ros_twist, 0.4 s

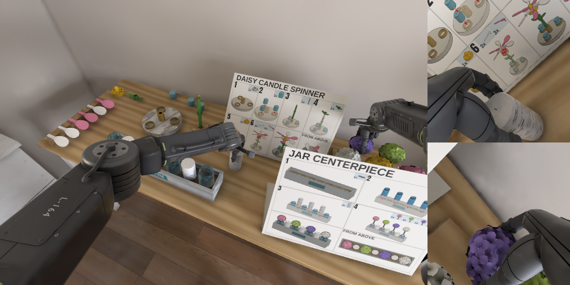R 558 -608 109, -28 -8 -96, 84 -50 -21, 81, tips 12 -9 104, 20 86 105, 5 88 105, -8 34 56, -18 33 50. L 577 -141 90, 0 0 -100, -87 50 0, 57, tips 13 -4 105, 20 -74 106, 5 -73 106, -8 -34 55, -18 -33 50. Base. Head -6 49. Camera 132 -11 675, 65 -6 -76, -10 -99 0

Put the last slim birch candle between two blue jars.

right_twist: {linear: {x: 0.000, y: 0.001, z: -0.001}, angular: {x: 0.00, y: 0.00, z: 0.00}}
right_gripper: {position: 0.081}
right_thumb: {thumb_x: 0.000, thumb_y: 0.000, thumb_z: 0.000}
right_index: {index_x: 0.000, index_y: 0.000, index_z: 0.000}
right_middle: {middle_x: 0.000, middle_y: 0.000, middle_z: 0.000}
right_ring: {ring_x: 0.000, ring_y: 0.000, ring_z: 0.000}
right_little: {little_x: 0.000, little_y: 0.000, little_z: 0.000}
left_twist: {linear: {x: 0.001, y: 0.001, z: -0.001}, angular: {x: 0.00, y: 0.00, z: 0.00}}
left_gripper: {position: 0.055}
left_thumb: {thumb_x: 0.000, thumb_y: 0.012, thumb_z: -0.002}
left_index: {index_x: 0.000, index_y: -0.005, index_z: -0.001}
left_middle: {middle_x: 0.000, middle_y: -0.008, middle_z: 0.000}
left_ring: {ring_x: 0.000, ring_y: 0.000, ring_z: 0.000}
left_little: {little_x: 0.000, little_y: 0.000, little_z: 0.002}
cmd_vel: {linear: {x: 0.000, y: 0.000}, angular: {z: 0.000}}
head: {pan: 0.00, tilt: 0.00}
